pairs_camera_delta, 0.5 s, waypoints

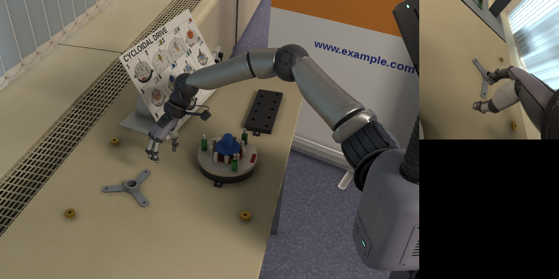R -126 39 1294, 2 79 61, -76 41 -51, 52, tips 12 7 105, 20 71 106, 6 72 105, -8 34 55. Base. Camera 903, 0 -79 -61

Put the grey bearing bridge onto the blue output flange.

position x=-92 y=+64 z=-25 rotation rx=+0.0 ry=+21.4 rz=+17.1 grip=+1 thumb thumb_x=+0 thumb_y=+0 thumb_z=+0 index index_x=+0 index_y=+0 index_z=+0 middle middle_x=+0 middle_y=+0 middle_z=+0 ring ring_x=+0 ring_y=+0 ring_z=+0 | base forward=+0 left=+0 turn_left=+0.0
